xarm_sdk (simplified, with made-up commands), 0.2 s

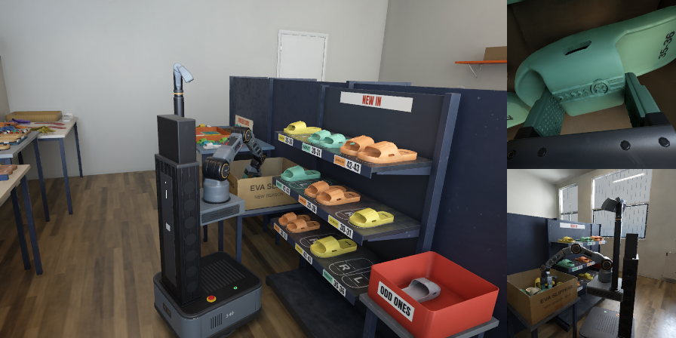R 514 298 674, -27 27 -93, -96 4 29, 70. Base. Camera -833 -1420 1375, 60 75 -27, 78 -62 3
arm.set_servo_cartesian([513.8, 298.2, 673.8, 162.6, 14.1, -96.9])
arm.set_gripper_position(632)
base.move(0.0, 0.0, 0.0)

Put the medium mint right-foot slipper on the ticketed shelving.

arm.set_servo_cartesian([516.8, 297.7, 709.6, 162.7, 14.1, -96.9])
arm.set_gripper_position(545)
